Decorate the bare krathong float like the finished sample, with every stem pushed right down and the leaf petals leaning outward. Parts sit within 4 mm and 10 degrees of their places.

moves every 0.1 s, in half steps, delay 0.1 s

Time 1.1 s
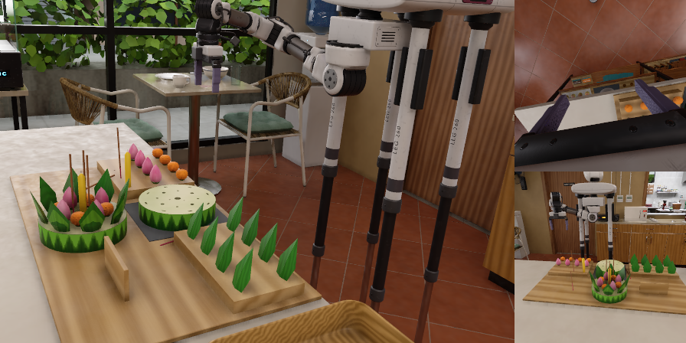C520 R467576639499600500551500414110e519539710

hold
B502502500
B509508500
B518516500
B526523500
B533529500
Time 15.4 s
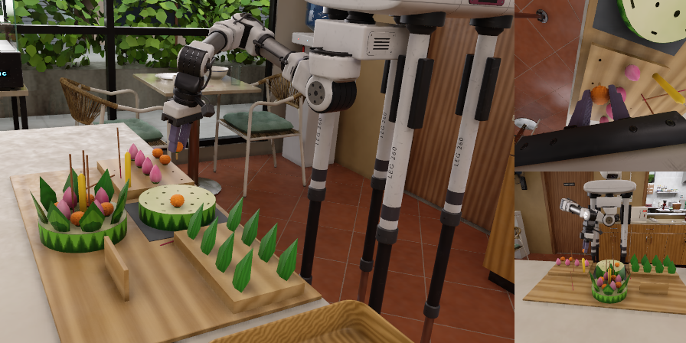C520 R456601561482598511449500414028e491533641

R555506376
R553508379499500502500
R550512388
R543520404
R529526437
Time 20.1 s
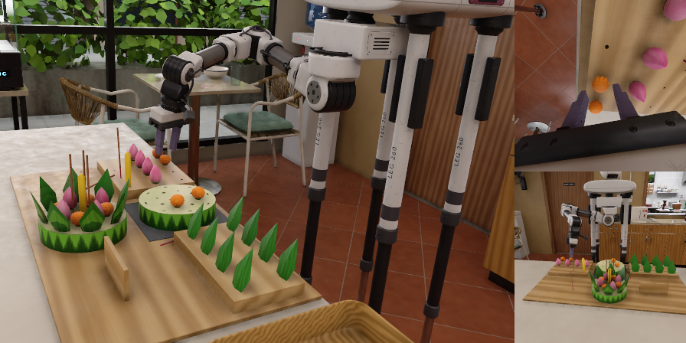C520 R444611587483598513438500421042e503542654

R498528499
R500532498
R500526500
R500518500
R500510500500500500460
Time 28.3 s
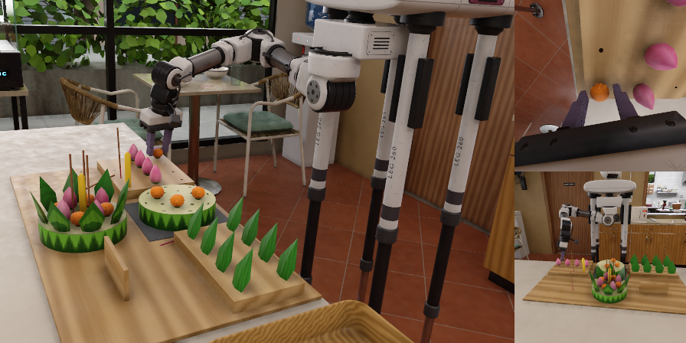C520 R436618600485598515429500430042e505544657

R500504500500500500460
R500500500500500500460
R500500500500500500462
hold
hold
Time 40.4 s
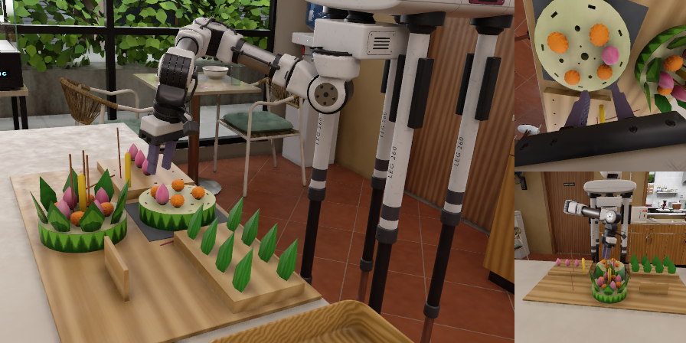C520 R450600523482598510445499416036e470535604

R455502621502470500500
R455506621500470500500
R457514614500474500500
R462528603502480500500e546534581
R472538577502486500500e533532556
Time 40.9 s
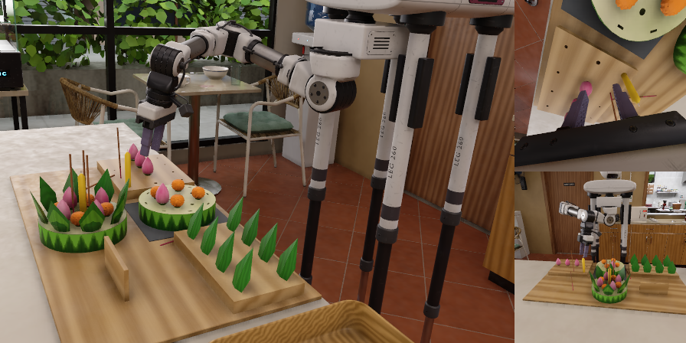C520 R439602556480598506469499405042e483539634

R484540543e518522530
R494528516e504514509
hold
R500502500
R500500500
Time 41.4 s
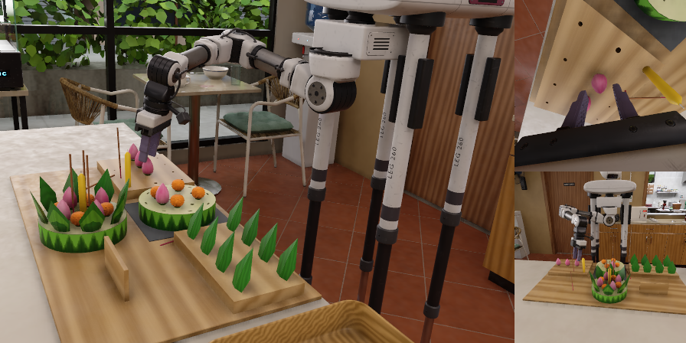C520 R436609564480598506473500404042e488544642

hold
R500508500
R500520500
R500530500
R500534500
R500530500
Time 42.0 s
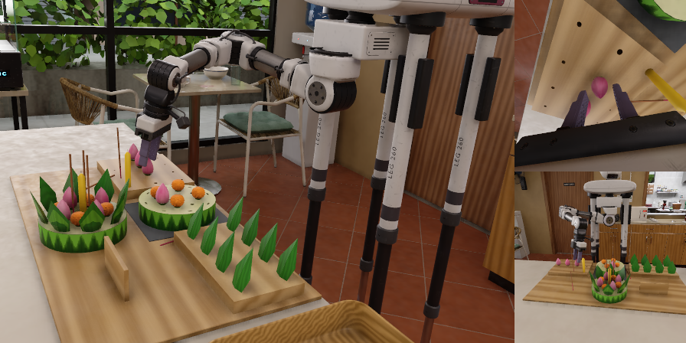C520 R436613564480598506473500404042e487546642

R500520500
R500512500
R500508500
R500504500500500500460
R500500500500500500460
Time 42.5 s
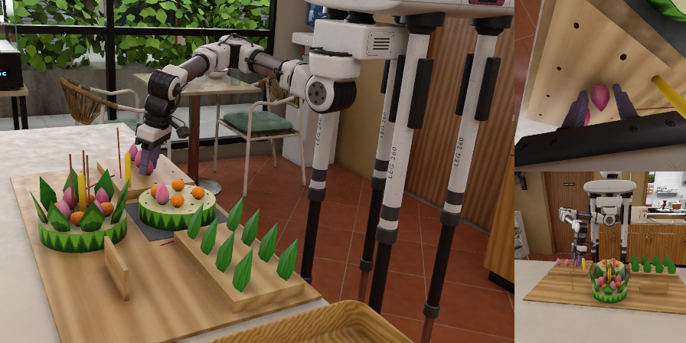C520 R436618564480598506473500404042e487549642

R500500500500500500460
R500500500500500500463
hold
hold
R500490500
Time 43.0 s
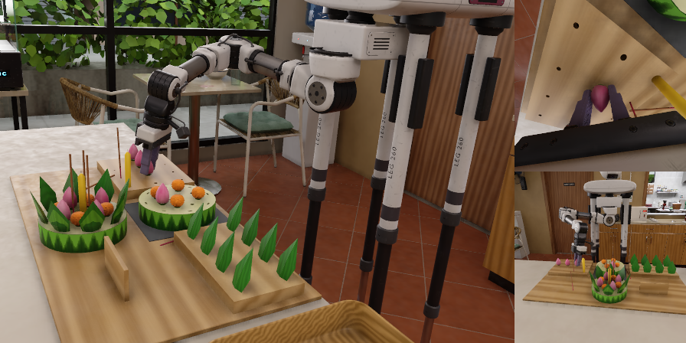C520 R436618564480598506473500404027e487549642

R500472500
R502448500
R505426495500502500500
R521416478500508500500
R544418454500518500500
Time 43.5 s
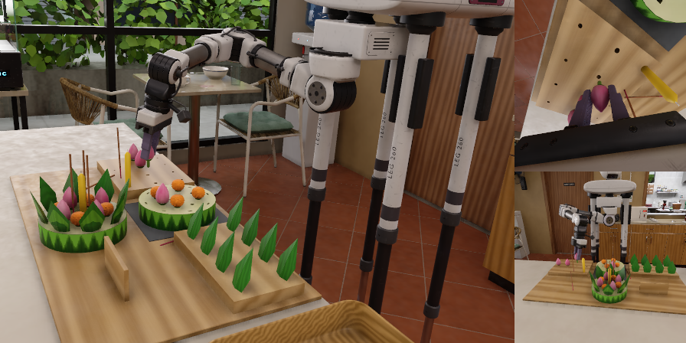C520 R437605563480598506471500404027e488543641

R563440432500524500500
R577470416500528500500
R586494408500530500500
R587506405500532500500
R583518413500528500500e457494412
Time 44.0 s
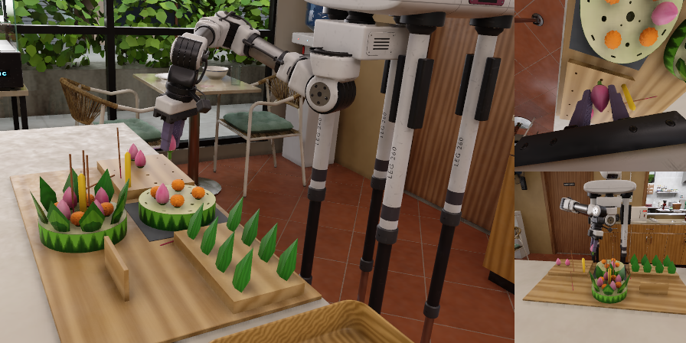C520 R456595542481598510449499414027e482532628

R573534423500520500500e450536420
R551542443498512500500e459548438
R525544471
R510530491
R504514499
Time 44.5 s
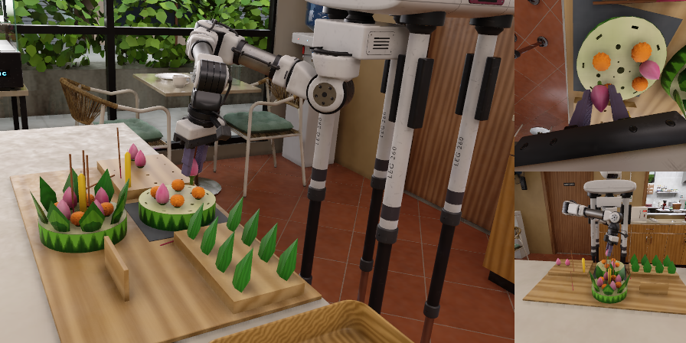C520 R469605527483598512438499422027e471537609

hold
R498500500
hold
R500502500
R500510500
R500518500
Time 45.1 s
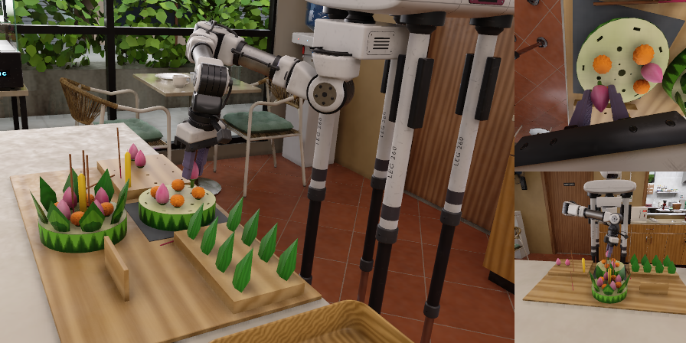C520 R469606527483598512438499421027e471538609

R500522500
R500522500
R502524500
R502522500
R500520500
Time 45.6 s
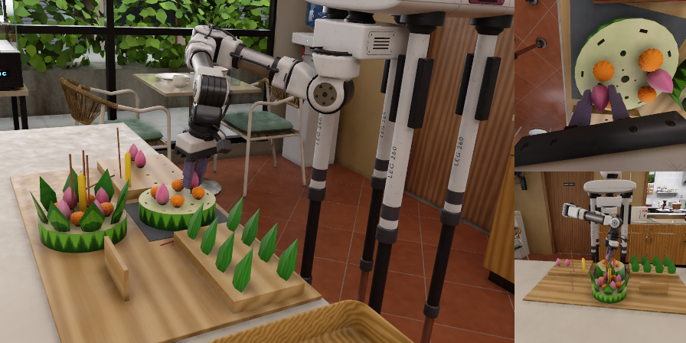C520 R469612527482598512438499421027e470541609

R500512500
hold
R500502500
hold
hold
R500502500500500500510
R500502500500500500509
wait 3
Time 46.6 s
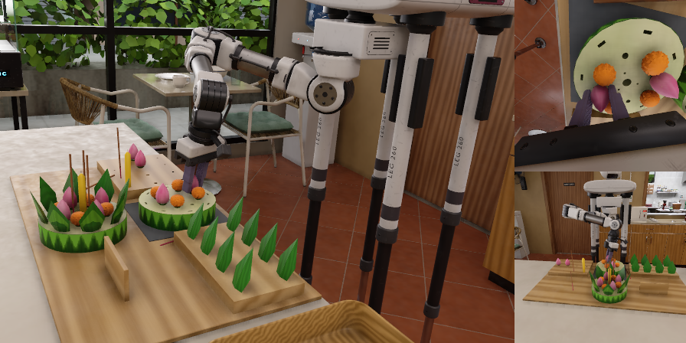C520 R469614527482598512438499421027e469542608

hold
R500490500
R500474500
R495462503
R489460513
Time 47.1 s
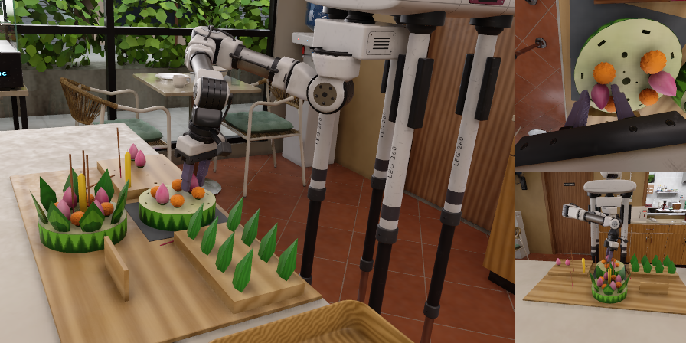C520 R469612527482598512438498421036e470541609

R473466532500502500506
R452478556501506498500
R437488576501510498500
R427496587500514500500
R423500592500518500500
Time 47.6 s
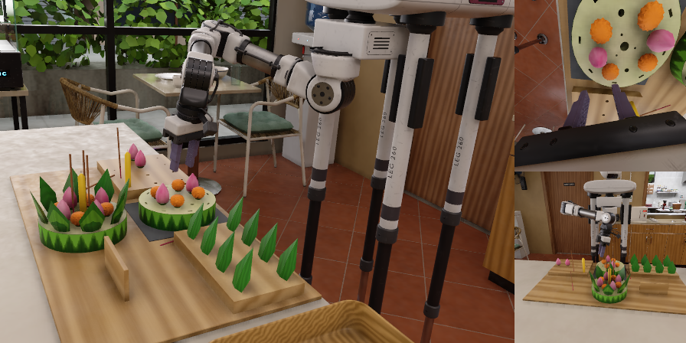C520 R460604538484598513435500424042e475538620

R423502594500520500500
R423504594502518500500
R423504592502516500500
R425508587500514500500
R434514579500512500500
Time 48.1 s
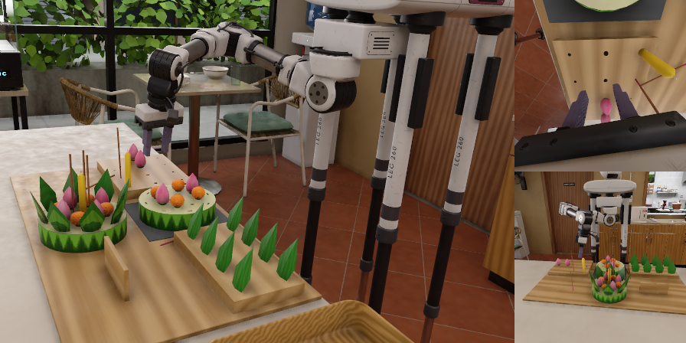C520 R440605564487598516424500436042e485539637

R451518560e511520520
R470520535
R486518516
hold
hold
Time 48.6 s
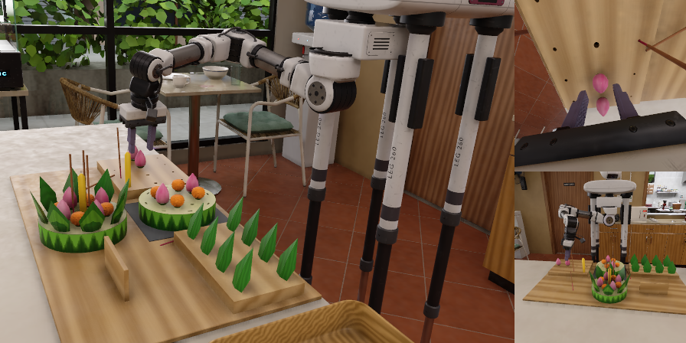C520 R429609578488598516420500440042e488544642

R500500500
R500500500500502500500
hold
hold
R500514498
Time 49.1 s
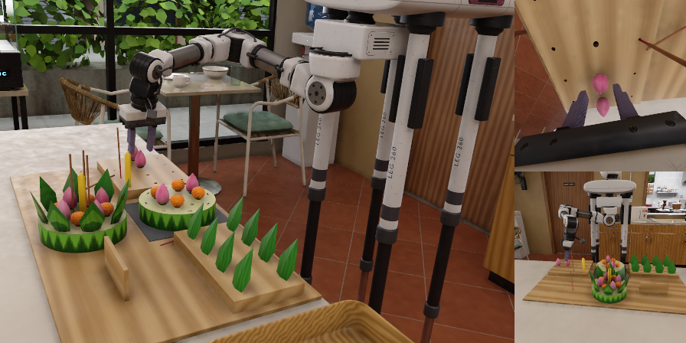C520 R429609578488598516420500440042e488544642

R498528499
R498534499
R500532500
R500524500
R500516500
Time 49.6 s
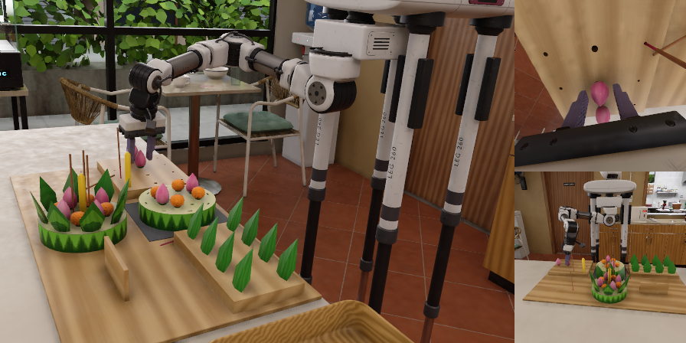C520 R428616578488598517420500440042e487547642

R500510500
R500506500500500500460
R500502500500500500460
R500500500500500500460
hold
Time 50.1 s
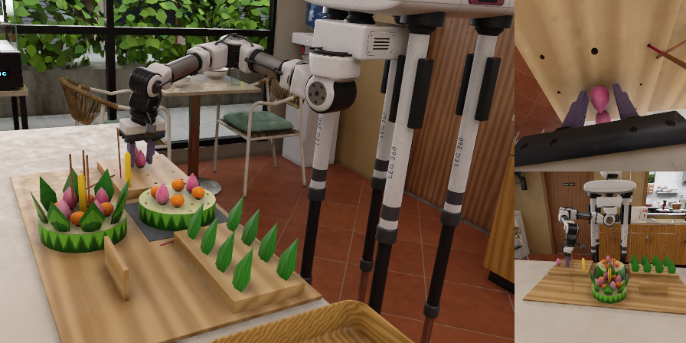C520 R428618578488598516420500440042e487548642

hold
R500498500500500500471
R500496500
R500482500
R500464500
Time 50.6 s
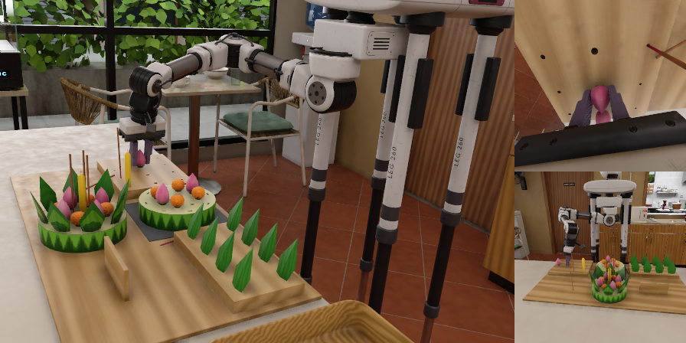C520 R428618578488598516420500440027e487548642

R503444495500502502500
R511432485500506500500
R527432462502516500500
R544442437502530500500
R555462418500542500500
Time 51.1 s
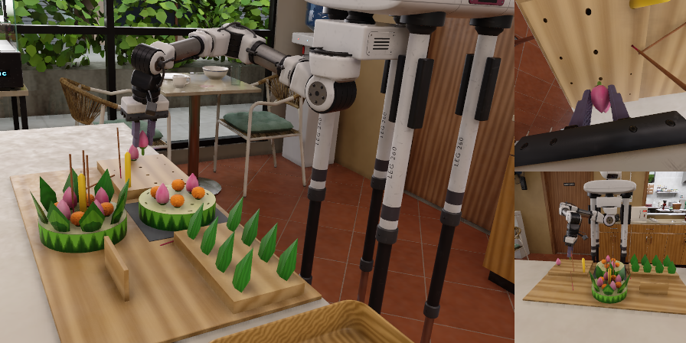C520 R432602572489598518415500448027e487540639

R560480412500550500500
R560490412500558500500
R560494412500562500500
R560496414500564500500
R559496415500564500500
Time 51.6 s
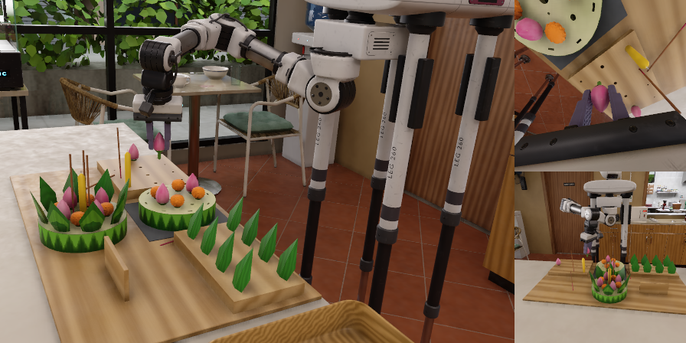C520 R448597548499598521400499496027e478533623

R560496412500562500500
R562498412500560500500
R561500408500556500500
R561506408498548500500
R557520417500536500500
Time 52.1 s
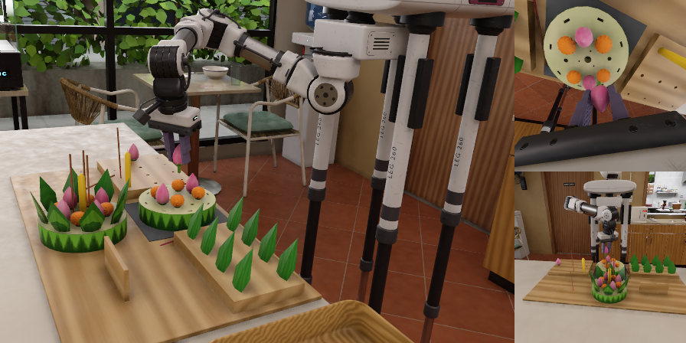C520 R464597523510598518413500549027e472530604

R546534430500524500500
R528538458498512500500
R510534483498504500500
R501520498
R500506500
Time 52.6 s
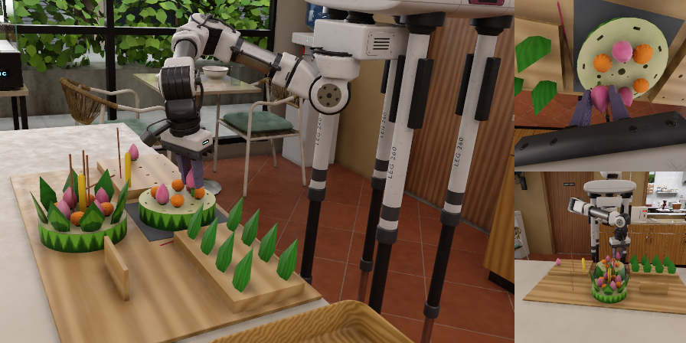C520 R472605511512598516421500562027e469532590

hold
hold
R498506500
R498514499
R498520499
R500524498
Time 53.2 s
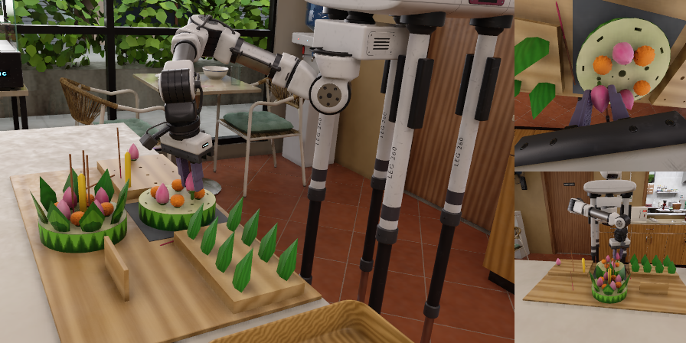C520 R472607511512598516421500562027e468534590

R500526500
R500524500
R500520500
R500516500
hold
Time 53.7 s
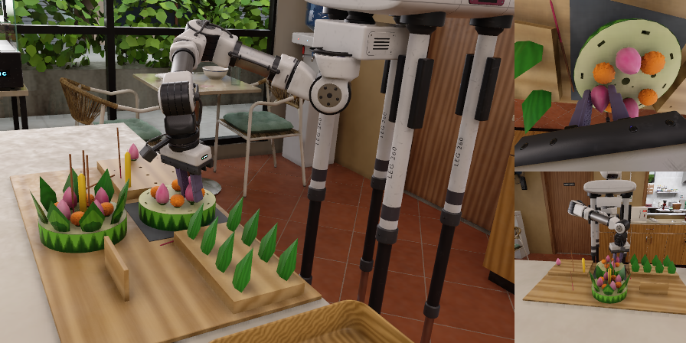C520 R472613511512598516421500562027e467536589

hold
hold
R500500498500500500510
R500500498500500500509
hold
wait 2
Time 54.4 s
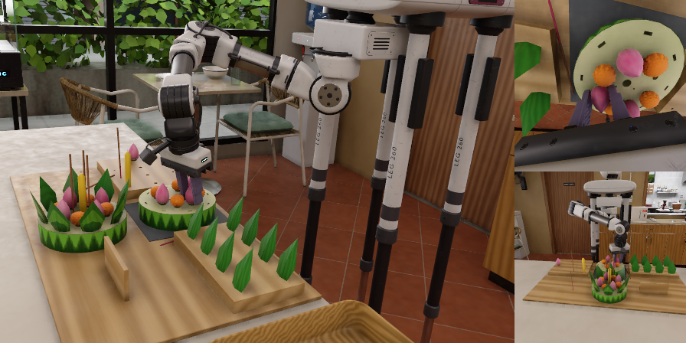C520 R471614510512598516421500562035e467537589

hold
R500490500
R500474500
R495454505
R491434513
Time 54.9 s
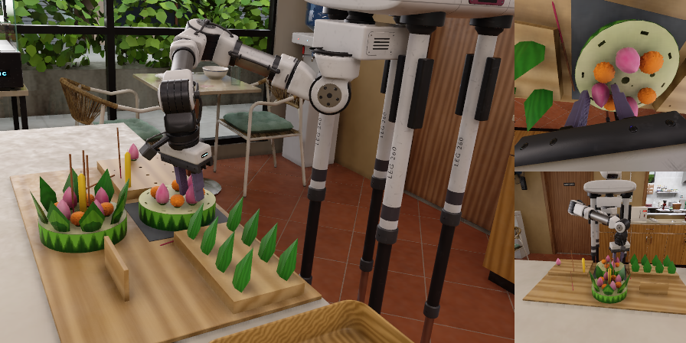C520 R471610510512598516421500562036e467536589

R478430535e512474540
R459444566e507506566
R441466592500500500506e508522589
R432490604e515520591
R430502607
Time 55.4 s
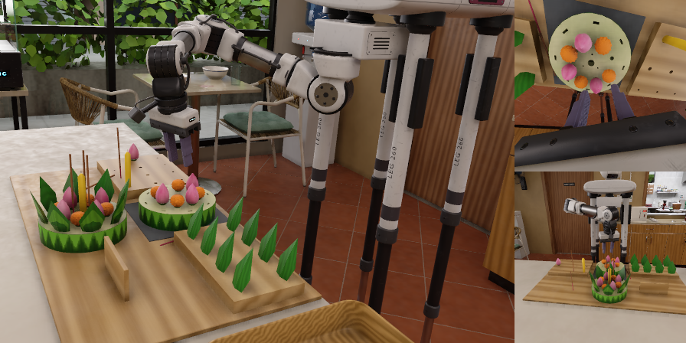C520 R461596526512598515421500562036e470534604

R430506607
R431508609
R429510609502502500500
R429508609
R430508607
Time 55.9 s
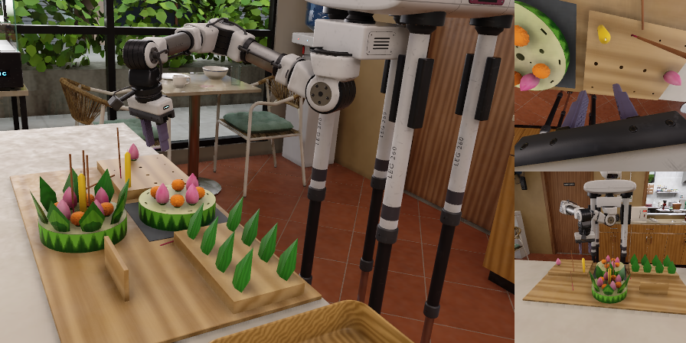C520 R443598556513598516422500562042e478537625

R430510607500500500500
R430512607
R435522601
R444534587
R460540562
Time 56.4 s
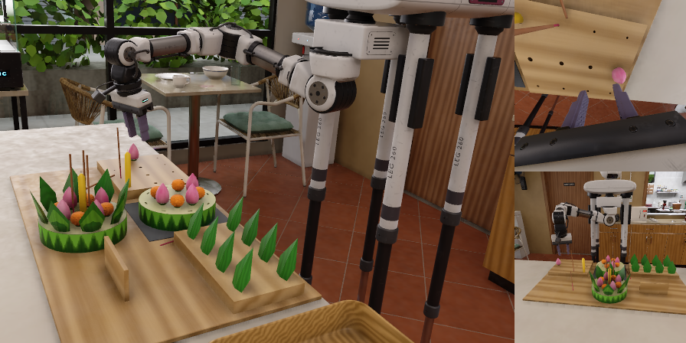C520 R426602585513598516422500562042e484540636

R477538533
R490528511
hold
R500502498500500500500
hold
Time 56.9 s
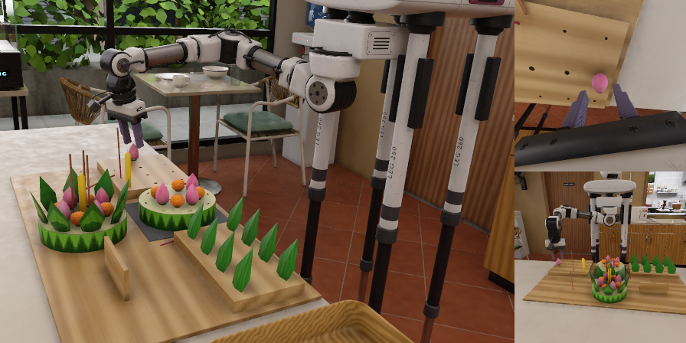C520 R421609592513598516422500562042e485545638

hold
R500514500
R498528500
R498534500
R498532500
R500526500
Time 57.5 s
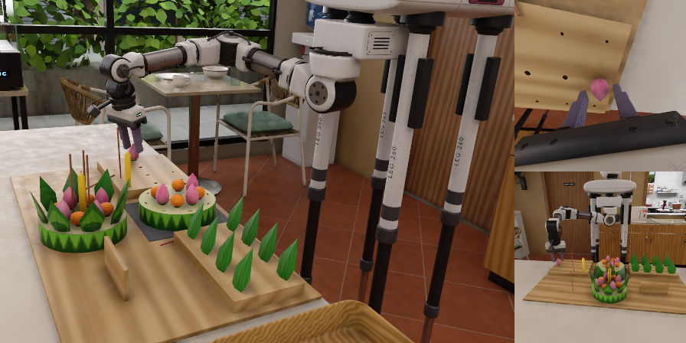C520 R421614592513598516422500562042e484547638

R500518500
R500510500
R500504500500500500460
R500502500500500500460
R500500500500500500460
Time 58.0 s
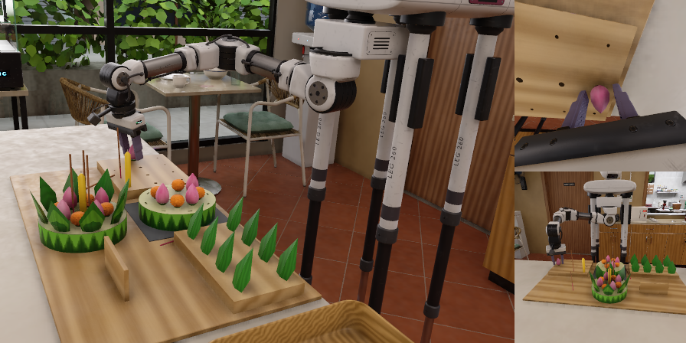C520 R421618592513598516422500562042e484549638

hold
R500500500500500500463
hold
R500496500
R500480500
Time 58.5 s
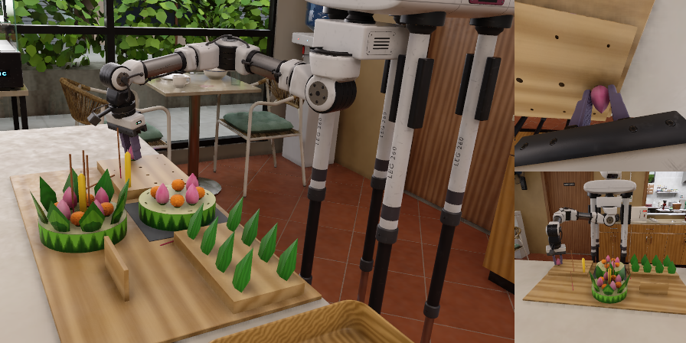C520 R421618592513598516422500562027e483549638

R502460500
R506436490
R512424474
R530432441
R548450407
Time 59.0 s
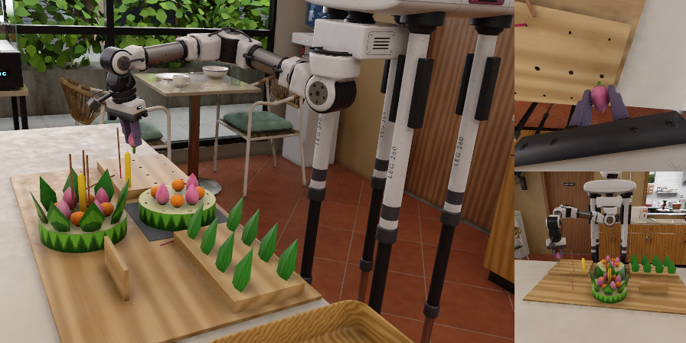C520 R422606589513598516422500562027e484543637

R557474386
R562492379
R564500378
R564502378
R564502378498500500500
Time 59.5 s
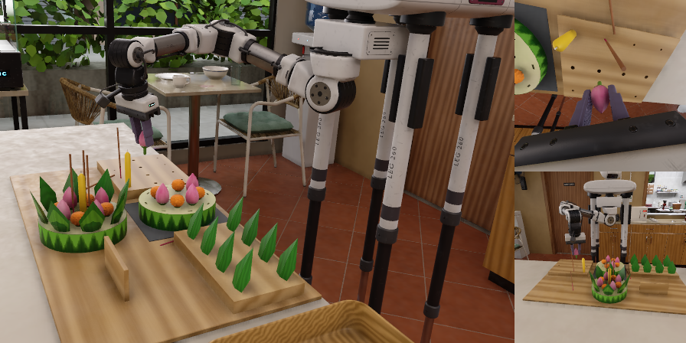C520 R437599559513598516422500562027e478537626

R562504381e466508424
R556510390500500500500e470510423
R548518407
R532524438
R515526469
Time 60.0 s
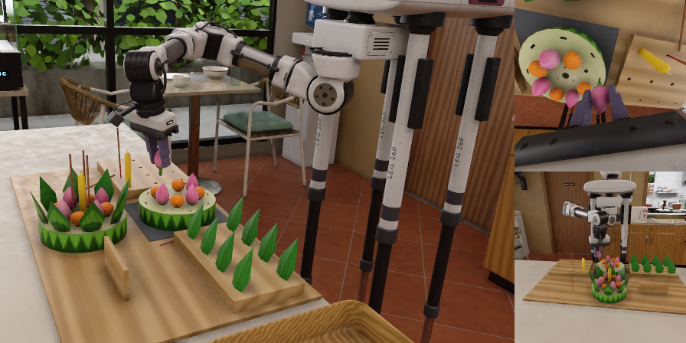C520 R452601529512598516422500562027e470538606

R504518491
hold
hold
hold
R500506500
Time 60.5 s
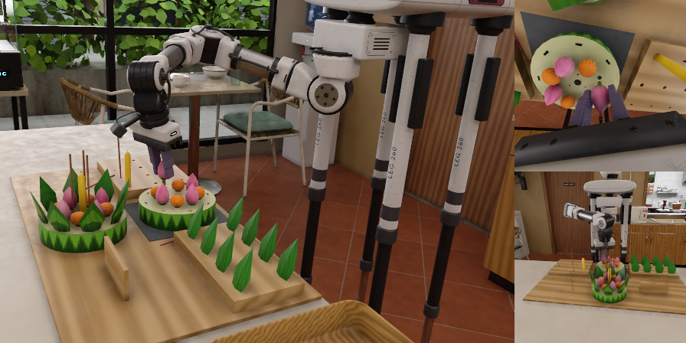C520 R454605525513598516422500562027e468540603

R500514500
R500522500
R500526500
R500526500
R500524500
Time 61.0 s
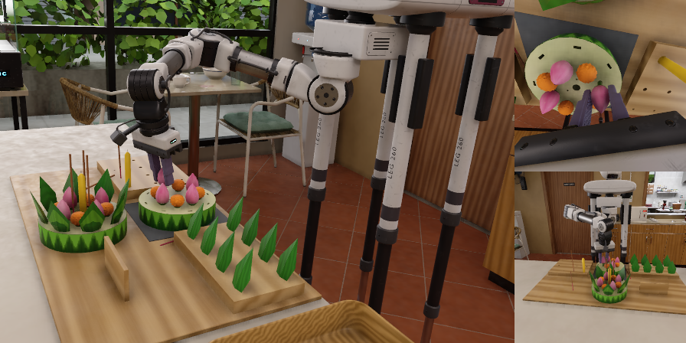C520 R454610525513598516422500562027e468542603

R500522500
R500516500
hold
R500502500
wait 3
R500502500500500500510
R500502500500500500509
